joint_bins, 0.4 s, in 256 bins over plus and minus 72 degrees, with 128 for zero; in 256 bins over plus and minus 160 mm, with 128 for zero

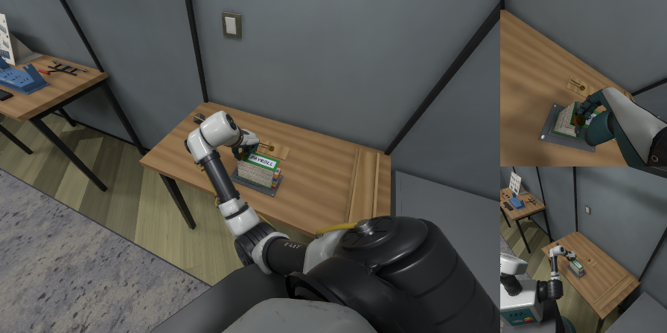R joints 26 -4 98 -41 -104 55, 491 -313 136, 0 0 -100, 33 -94 0, 18, tips 14 29 124, 24 64 125, 6 62 124, -10 42 56, -22 42 51. Torso joints 360. Base. Head -34 49. Camera 78 -57 660, 52 -37 -77, -56 -83 1

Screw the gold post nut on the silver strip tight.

116 145 153 178 141 75 68 128 125 128 128 131 128 128 131 128 128 128 128 128 128 128 128 128 128 128 128 128
